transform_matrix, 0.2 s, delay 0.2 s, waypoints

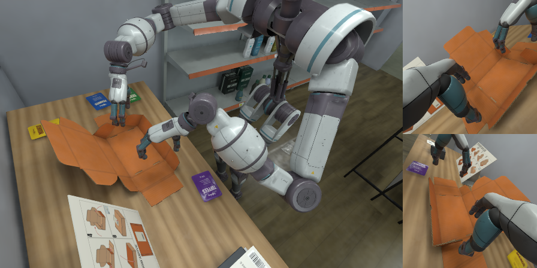R 636 -211 903, -1 2 -100, 56 83 1, 94, tips 21 1 153, 30 115 155, 5 116 155. L 592 55 929, 4 -6 -100, -97 25 -5, 99, tips 21 2 153, 30 -118 154, 6 -117 155. Base. Camera 804 499 1562, -46 -51 -73, -83 54 14
right matrix: -0.830 0.558 -0.008 0.636 0.558 0.830 0.023 -0.211 0.019 0.015 -1.000 0.903; gripper: 0.094; thumb: 0.021 0.001 0.153; index: 0.030 0.115 0.155; middle: 0.005 0.116 0.155
left matrix: -0.255 -0.966 0.035 0.592 -0.966 0.252 -0.056 0.055 0.046 -0.048 -0.998 0.929; gripper: 0.099; thumb: 0.021 0.002 0.153; index: 0.030 -0.118 0.154; middle: 0.006 -0.117 0.155
base: 0.000 0.000 0.000

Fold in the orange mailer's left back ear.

right matrix: -0.629 0.777 -0.012 0.641 0.777 0.629 -0.003 -0.172 0.005 -0.011 -1.000 0.902; gripper: 0.095; thumb: 0.022 0.001 0.154; middle: 0.006 0.116 0.155
left matrix: -0.530 -0.848 0.009 0.619 -0.839 0.523 -0.152 0.134 0.124 -0.088 -0.988 0.923; gripper: 0.098; middle: 0.006 -0.118 0.155
base: 0.000 0.000 -0.001
